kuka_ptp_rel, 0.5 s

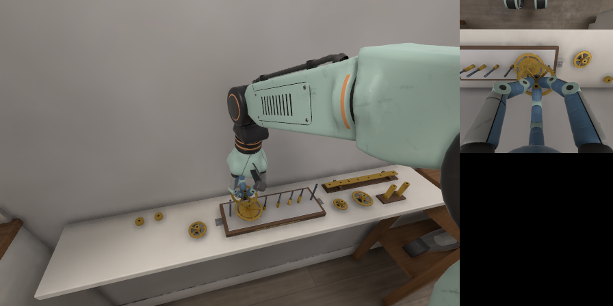R joints -10 1 103 -2 65 -49, 403 69 137, 0 0 -100, 50 86 0, 8, tips 0 -12 147, 11 6 146, -10 6 147. Torso joints 156. Base. Camera 65 190 558, 75 -18 -63, -23 -97 0

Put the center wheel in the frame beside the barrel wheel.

PTP_REL {A1 9.35, A2 0.51, A3 1.13, A4 2.00, A5 -1.87, A6 -10.01}
GRIP(0.0)
SET_middle({middle_x -1.7, middle_y -1.2, middle_z 0.9})
